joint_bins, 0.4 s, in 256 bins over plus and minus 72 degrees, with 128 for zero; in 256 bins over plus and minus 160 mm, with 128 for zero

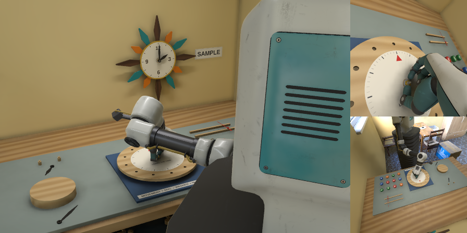R joints 11 21 84 -17 -92 82, 418 -475 40, -1 0 -100, 6 -100 0, 6, tips 18 32 106, 19 62 108, 6 44 65, -10 42 57, -22 41 52. Torso joints 451. Base. Camera -18 464 590, 35 -86 -37, -93 -37 0

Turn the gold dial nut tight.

104 153 147 174 171 70 16 128 128 128 127 127 128 128 128 132 128 127 132 129 126 131 128 128 128 128
